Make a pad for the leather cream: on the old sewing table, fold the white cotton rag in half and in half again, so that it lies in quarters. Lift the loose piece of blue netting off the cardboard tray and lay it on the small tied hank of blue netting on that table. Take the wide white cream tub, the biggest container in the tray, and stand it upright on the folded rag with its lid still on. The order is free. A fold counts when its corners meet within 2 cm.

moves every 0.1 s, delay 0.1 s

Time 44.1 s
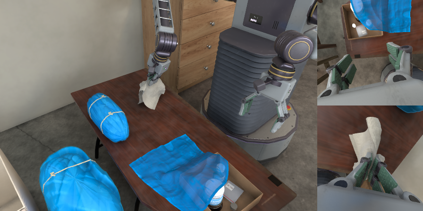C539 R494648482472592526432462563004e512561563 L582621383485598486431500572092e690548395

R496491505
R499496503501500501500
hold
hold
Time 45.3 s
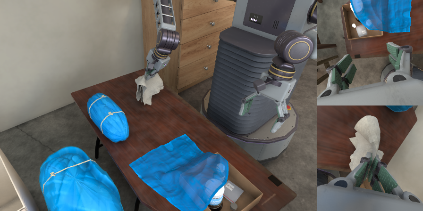C539 R492643484466589532435454560004e513558561 L582621383485598486431500572092e690548395

hold
hold
hold
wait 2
R496493497
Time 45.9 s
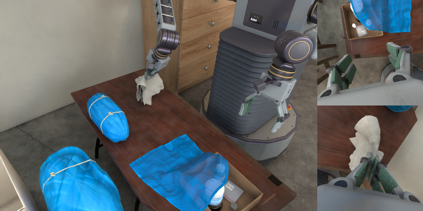C539 R492643484466589532435454560004e513558561 L582621383485598486431500572092e690548395

R492488492
R486487485
R482490480501500501500
R483493481
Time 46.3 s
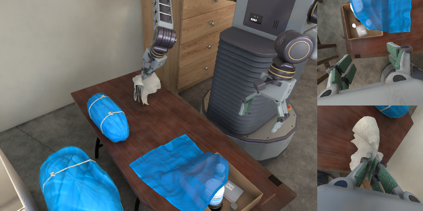C539 R487639479466589532435454560004e513558558 L582620383485598486431500572092e690548395

R488496486
R493498494
R498498499
hold
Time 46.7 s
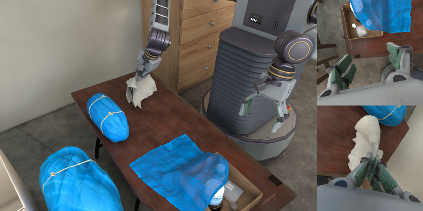C539 R482638474466588532435453560004e515559551 L582621383485598486431500572092e690548395

hold
hold
hold
hold
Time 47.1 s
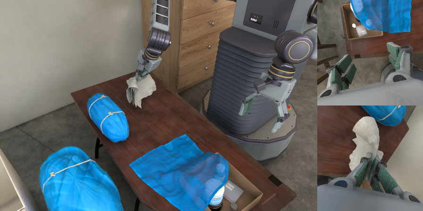C539 R482638474466588532435453560004e515559552 L582621383485598486431500572092e690548395

hold
hold
hold
hold
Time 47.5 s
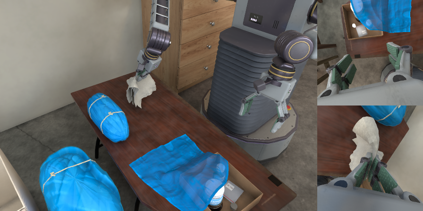C539 R482638474466588532435453560004e515559552 L582621383485598486431500572092e690548395

hold
hold
hold
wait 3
R505501498501501501500
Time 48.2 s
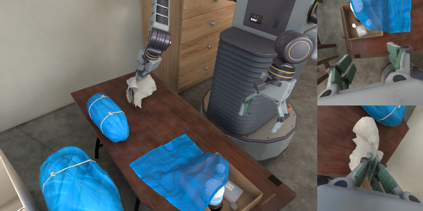C539 R482638474466588532435453560004e515559552 L582621383485598486431500572092e690548395

R510504495502502502500
R518509492504503504500
R524512489505504505500
R528514486506504506500
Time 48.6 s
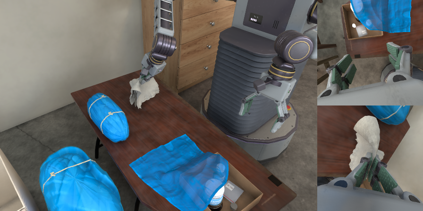C539 R488642471464585537439448560004e517560547 L582621383485598486431500572092e690548395

R529514485507505506500
R531515484507505507500
R531516485507505507500
R532516485506505506500
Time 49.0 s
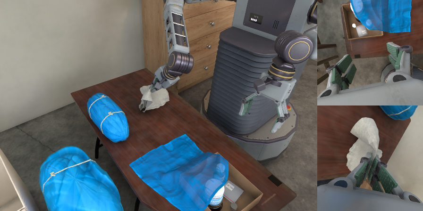C539 R499647465460578547448438559004e524566532 L582621383485598486431500572092e690548395

R531517486506505506500
R529520488506504506500
R528523490506502505500
R526525492505501504500
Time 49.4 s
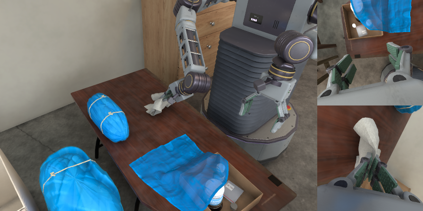C539 R513657458456569558459427555004e535575518 L582621383485598486431500572092e690548395

R525527494505500504500
R523526494504500504500
R521523495504499504500
R516517497503500502500
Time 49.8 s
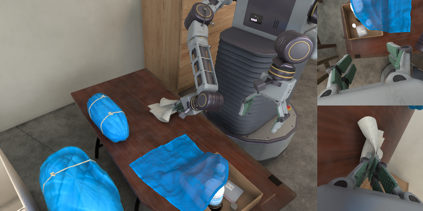C539 R524669454453561563464421549004e547586509 L582621383485598486431500572092e690548395

R511511498502500501500
R505505499
hold
hold
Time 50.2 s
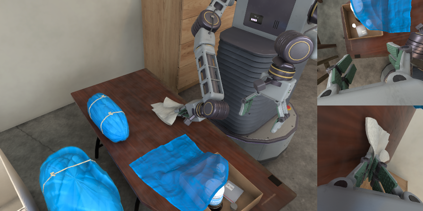C539 R528673453452559565465419547004e555592505 L582621383485598486431500572092e690548395

hold
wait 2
R497493504499500498500
R493487507498500496500
R487479510498500493500
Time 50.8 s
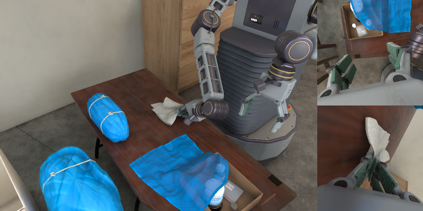C539 R528673453452559565464419547004e554591506 L582621383485598486431500572092e690548395

R484474512498500490500
R481468514497500487500
R479465516496500486500
R478464516496500486500
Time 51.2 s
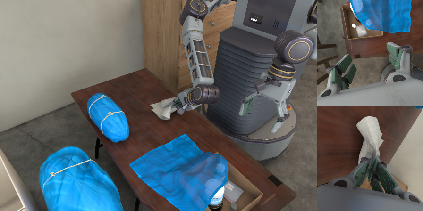C539 R522665457459567562455426550004e539580514 L582621383485598486431499572092e690548395

R478465516497500486500
R477467516498500486500
R475470517498501486500e485480521 Le498500500
R473474518498502487500e489480516
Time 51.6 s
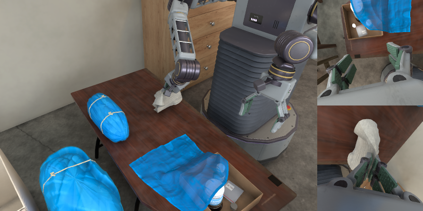C539 R513650464474577558440440553004e527570527 L582621383485598486431499572092e690548395

R472476518498502488500e490487517
R471479519499502489500e491496516
R471482519500502489500e494500511
R471485519500502490500e496501508
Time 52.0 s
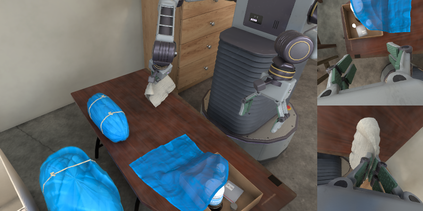C539 R499639472492583556431455557004e522564536 L582620383485598486431499572092e690548395

R473486517500502491500
R479489514500502493500
R487493510500501495500
R494496506
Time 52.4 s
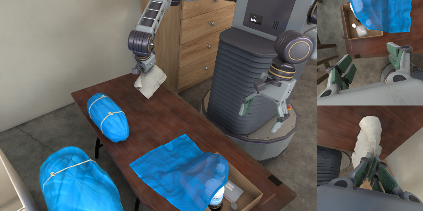C539 R488633479506583556427465559004e520564539 L582621383485598486431500572092e690548395

R498497502
hold
hold
hold
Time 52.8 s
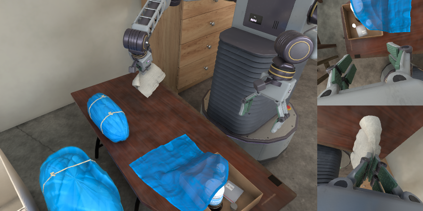C539 R486632480507583556427467559004e520564539 L582621383485598486431500572092e690548395

hold
hold
hold
hold
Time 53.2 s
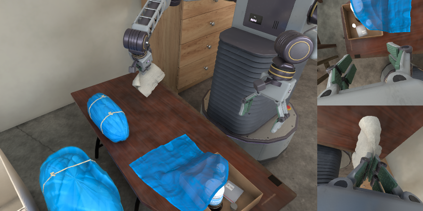C539 R486632480507583556427466559004e520564539 L582621383485598486431500572092e690548395

hold
hold
hold
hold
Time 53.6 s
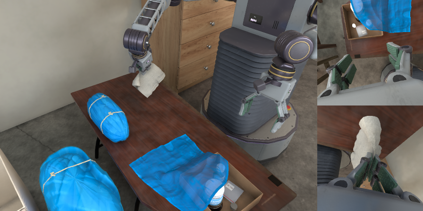C539 R486632480507583556427466559004e520564539 L582621383485598486431500572092e690548395

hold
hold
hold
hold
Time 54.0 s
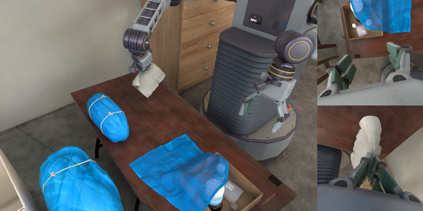C539 R486632480507583556427466559004e520564539 L582621383485598486431500572092e690548395

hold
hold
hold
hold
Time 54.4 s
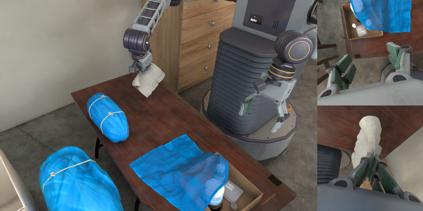C539 R486632480507583556427466559004e520564539 L582621383485598486431500572092e690548395

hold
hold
R501499500499502499500 L495498508499502501500
R502498499498505498500 L489497517499505503500
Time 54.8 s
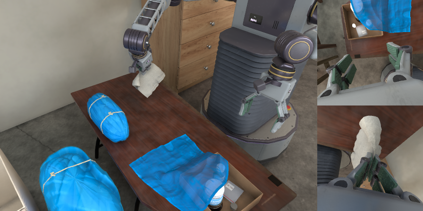C539 R486632480507583556427466559004e520564539 L582621383485598486431500572092e690548395

R503498498498508498500 L481496528498508505500
R504498497497510497500 L475496536497509507500
R504498496497511497500 L471496542497511508500
R504497495497512496500 L470495544497512509500e479492501
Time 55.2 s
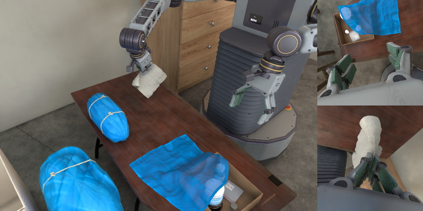C539 R487632478514584553432469566004e520565539 L575620391478596485437498578092e686547395

R505497495497512496500 L469496545497512509500
R505497495496513497500 L469495545496512509503
R504497495496513497500 L469496545497512509500
R504497496497512497500 L469495545497513510500e473495503
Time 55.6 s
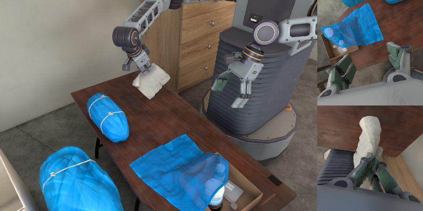C539 R489632476527585546443476579004e520567538 L562619410464592485452495588092e677544395

R505497495497512497500 L469495545497513510500e470494505
R505497495497513497500 L469495545497512509500
R504497495496513496500 L470496545497512509500
R504497495496512496500 L470496545497512510500
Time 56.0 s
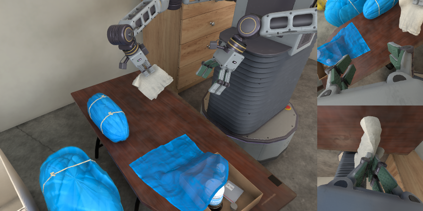C539 R490631473540585534460483590004e520569539 L547617431448585489472495596095e665542397

R504497495497512497500 L471497546497512509500e466500509
R505497495497513497500 L473499546497512509500e465501511
R505497495497513497500 L476502546497511509500e467505510
R505497494496512497500 L480504543497510508500e468510510
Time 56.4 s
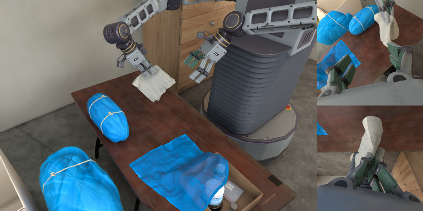C539 R492630470548584523474488596004e518570542 L535617448438578495488497599095e650542401

R505496494496511497500 L485504533498508506500e476508508
R504496495497511497500 L491503522499505505500
R503497496498509497500 L496501511
R503498498498507498500 L500499503500501501500
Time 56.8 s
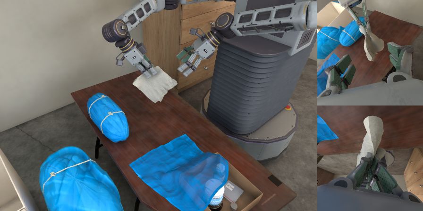C539 R493630467556583508493494600004e516571547 L527619465430571501502500600095e640544404

R502498499
hold
hold
hold
